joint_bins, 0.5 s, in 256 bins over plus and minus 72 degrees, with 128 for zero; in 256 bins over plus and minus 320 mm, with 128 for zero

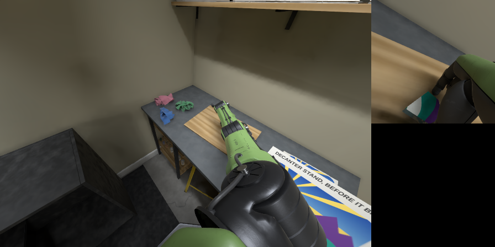R joints 37 46 30 -65 74, 424 -711 30, -1 0 -100, -21 -98 0, 35, tips 15 13 124, 15 81 126, 6 44 74, -10 40 67. Torso joints 749. Base. Head -40 45. Camera 111 -57 690, 54 -45 -71, -64 -77 0

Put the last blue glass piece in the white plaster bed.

128 128 127 128 128 65 128 131 128 128 125 128 128 128 128 128 128 128 128 128 128 128 128 128
